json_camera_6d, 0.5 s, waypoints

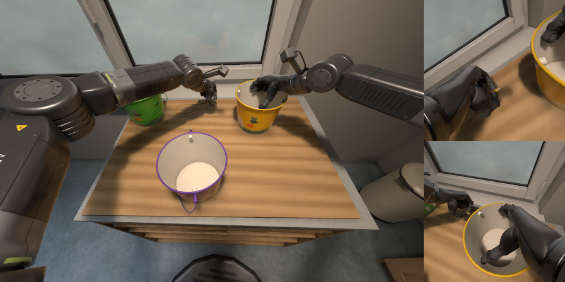R 150 -140 539, -54 52 66, 1 -78 62, 96, tips 14 -13 121, 21 122 112, 5 120 115, -12 122 111, -28 116 93. L 11 -160 643, 26 63 73, -17 78 -60, 0, tips 17 -37 106, 19 -54 108, 6 -45 62, -10 -43 56, -22 -41 51. Base. Head 9 34. Camera 462, -4 -62 -78
{"right": {"position": [0.150, -0.140, 0.539], "rotation": [-0.841, -0.342, -0.419, 0.009, -0.783, 0.622], "gripper": 0.096, "thumb": [0.014, -0.013, 0.121], "index": [0.021, 0.122, 0.112], "middle": [0.005, 0.120, 0.115], "ring": [-0.012, 0.122, 0.111], "little": [-0.028, 0.116, 0.093]}, "left": {"position": [0.011, -0.160, 0.643], "rotation": [0.949, -0.032, -0.315, -0.174, 0.778, -0.604], "gripper": 0.000, "thumb": [0.017, -0.037, 0.106], "index": [0.019, -0.054, 0.108], "middle": [0.006, -0.045, 0.062], "ring": [-0.010, -0.043, 0.056], "little": [-0.022, -0.041, 0.051]}, "base": [0.000, 0.000, 0.000], "head": [0.149, 0.601]}

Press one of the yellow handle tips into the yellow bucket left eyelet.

{"right": {"position": [0.150, -0.137, 0.542], "rotation": [-0.842, -0.340, -0.419, 0.006, -0.782, 0.624], "gripper": 0.096, "thumb": [0.015, -0.029, 0.113], "index": [0.021, 0.124, 0.112], "middle": [0.004, 0.124, 0.113], "ring": [-0.013, 0.125, 0.109], "little": [-0.029, 0.122, 0.087]}, "left": {"position": [0.056, -0.187, 0.576], "rotation": [0.881, 0.185, -0.436, -0.424, 0.719, -0.551], "gripper": 0.000, "thumb": [0.019, -0.046, 0.100], "index": [0.021, -0.044, 0.101], "middle": [0.006, -0.045, 0.063], "ring": [-0.010, -0.043, 0.056], "little": [-0.021, -0.041, 0.051]}, "base": [0.000, 0.000, 0.000], "head": [0.156, 0.595]}
